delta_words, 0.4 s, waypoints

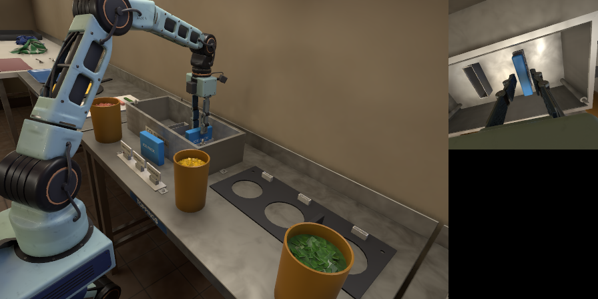R -57 408 940, 0 100 0, 67 0 -74, 39. Base. Camera 509, 4 47 88, 100 -8 0

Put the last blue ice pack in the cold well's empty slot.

R left 10 up 46 near 4 cw 13
